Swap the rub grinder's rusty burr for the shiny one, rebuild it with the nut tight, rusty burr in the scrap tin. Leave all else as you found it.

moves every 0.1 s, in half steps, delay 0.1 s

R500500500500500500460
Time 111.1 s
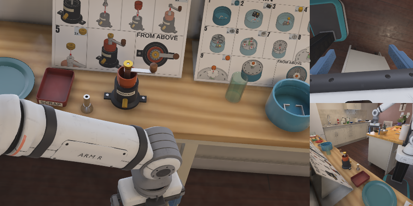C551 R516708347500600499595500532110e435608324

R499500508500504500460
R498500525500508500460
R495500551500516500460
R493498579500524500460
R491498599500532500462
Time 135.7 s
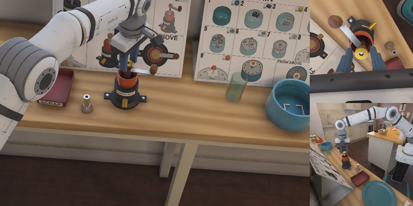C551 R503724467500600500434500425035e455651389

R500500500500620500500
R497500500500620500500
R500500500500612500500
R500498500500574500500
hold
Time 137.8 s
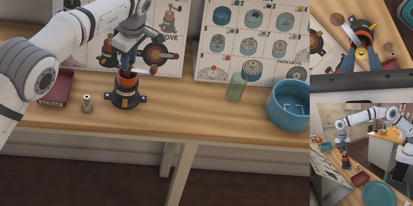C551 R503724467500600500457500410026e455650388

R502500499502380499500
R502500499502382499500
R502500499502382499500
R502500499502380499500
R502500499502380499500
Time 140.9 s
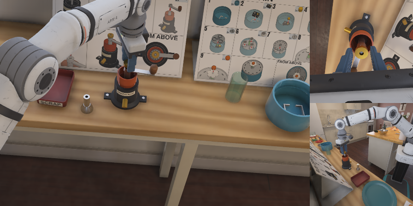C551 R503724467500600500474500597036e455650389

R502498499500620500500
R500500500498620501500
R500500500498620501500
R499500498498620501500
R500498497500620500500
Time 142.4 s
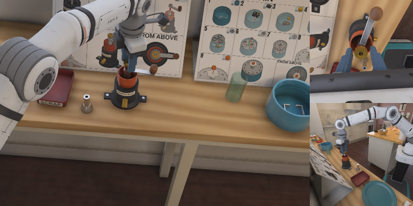C551 R503724467500600500531500405036e455650388

R500500500498620501500
R500500500500620500500
R500498500500620500500
R500498500500618500500
R502500499500620500500
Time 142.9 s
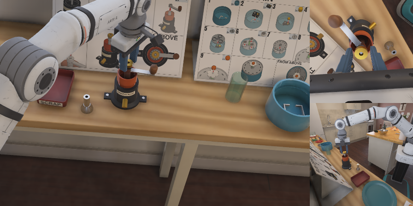C551 R503724467500600500435500424036e455650389

R500500500500620500500
R499498498500620500500
R500500500500612500500
R500500500500574500500
hold
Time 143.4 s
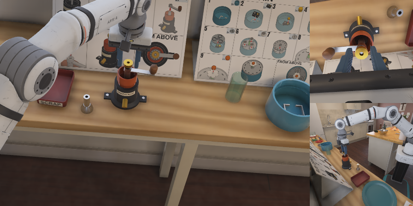C551 R503724466500600500401500516036e455650388

hold
R500500500500500500464
hold
hold
hold
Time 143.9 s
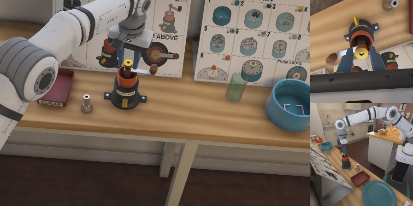C551 R503724467500600500404500529029e455650388

hold
hold
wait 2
R502500499500456500500
R502498499500412500500
R500498500500388500500
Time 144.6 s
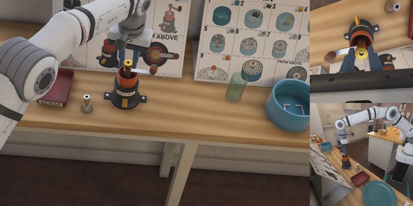C551 R503724467500600500401500511026e455650388

R500498500500388500500
R500498500502386499500
R500498500502386499500
R500498500500386500500
R500498500500386500500
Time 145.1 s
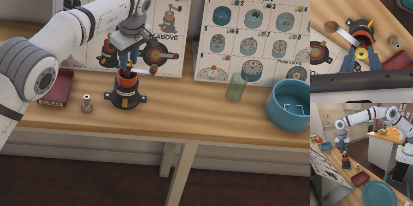C551 R503724467500600500435500424026e455650388

R500498500502386499500
R500498500502386499500
R500496500502386499500
R499496498502386499500
R499496498502386499500
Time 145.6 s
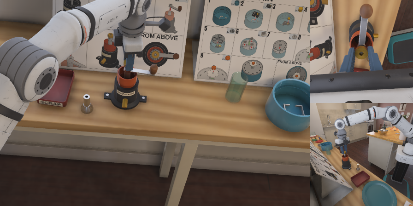C551 R503724467500600500527500404026e455651389

R499496498500386500500
R500496497500386500500
R500496497500386500500
R500496497500386500500
R500496497500388500500
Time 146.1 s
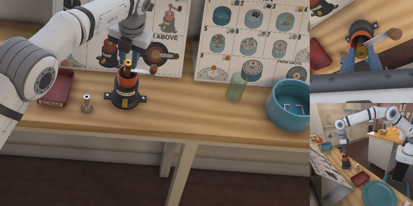C551 R503724467500600500595500469026e455650388

R500496497500388500500
R500494497500386500500
R500494497500386500500
R500494497502386499500
R502494499502386499500
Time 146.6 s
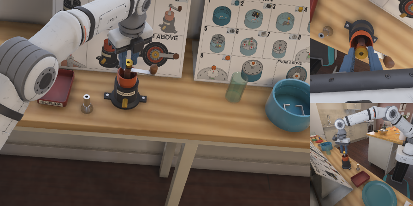C551 R503724467500600500579500561026e455650389

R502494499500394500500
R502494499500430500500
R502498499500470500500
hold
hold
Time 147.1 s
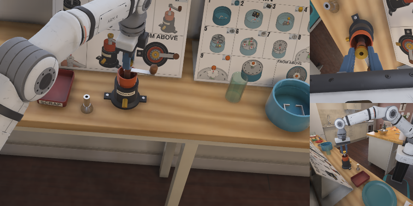C551 R503723467500600500530500595026e455650389

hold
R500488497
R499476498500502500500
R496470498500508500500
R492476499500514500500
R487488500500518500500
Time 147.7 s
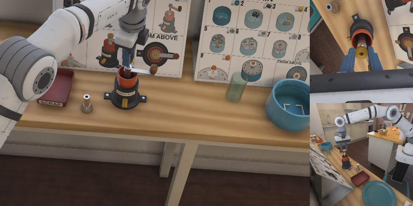C551 R503719466500600500533500594026e454649388

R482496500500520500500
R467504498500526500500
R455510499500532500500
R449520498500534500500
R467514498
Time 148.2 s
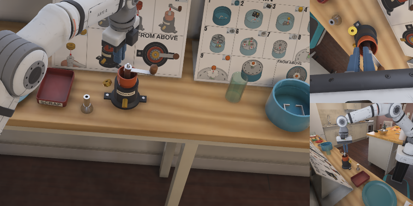C551 R495719466500600500553500585002e451645387

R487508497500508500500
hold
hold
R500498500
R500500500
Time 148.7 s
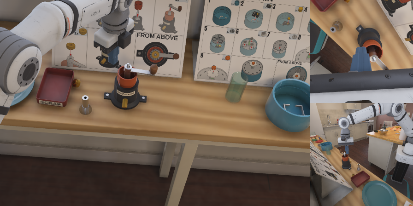C551 R493721466500600500559500581000e448643386

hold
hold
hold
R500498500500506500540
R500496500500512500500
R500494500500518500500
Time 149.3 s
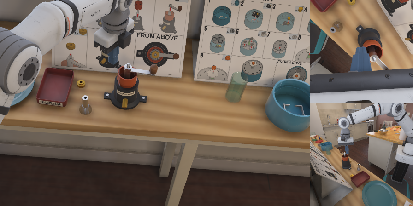C551 R493721466500600500561500579000e448643386

R502494499500522500500
R502494499500524500500
R502494499500524500500
R500496500500522500500
R501496502500520500500
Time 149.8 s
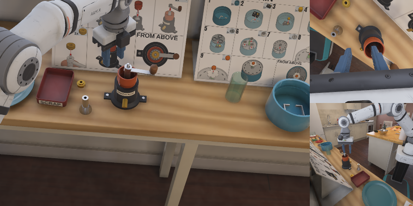C551 R493720466500600500575500567040e448643386

R503496500500520500500
R503496500500518500500
R504496499500518500500
R503496500500518500500
R503496500498518501500
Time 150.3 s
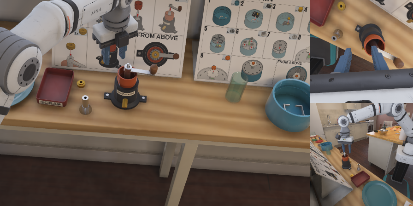C551 R493719466501600500584499553040e448643386

R503496500498518501500
R504498499500520500500
R503498500500520500500
R502498499500520500500
R502500499500520500500
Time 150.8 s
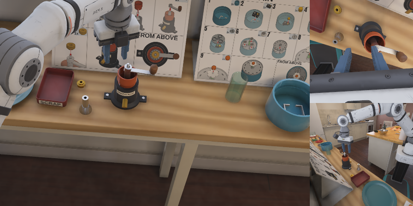C551 R494718466500600499592500539040e449643386

R503500500500522500500
R503498500500522500500
R503498500500522500500
R504498499500524500500
R504498499500526500500
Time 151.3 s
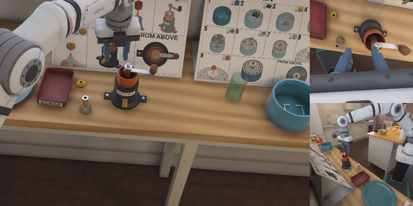C551 R495718466500600500598500521040e449644386

R506500501500528500500
R506500501500532500500
R508500501500536500500
R508500501500540500500
R508500501500540500500
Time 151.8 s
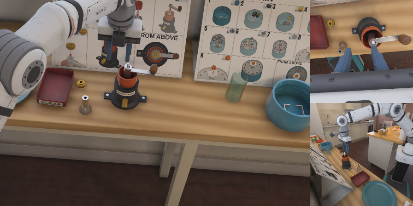C551 R496718466500600500600500493040e450644386

R508498501500540500500
R510498500500542500500
R510500500500542500500
R510500500500542500500
R508498501500540500500
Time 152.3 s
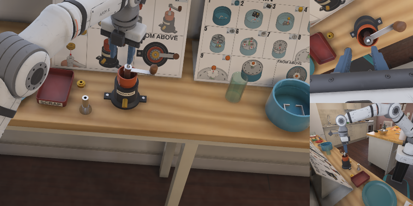C551 R499718466500600500591500458040e451646387

R510498500500540500500
R508500501500538500500
R508500501501534502500
R506500501501528502500
R504500499500526500500
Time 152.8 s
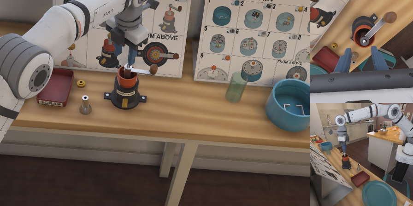C551 R501718467500600500573500431040e453647387

R504500499500524500500
R503500500500522500500
R503500500500520500500
R502500499500520500500
R502500499500520500500
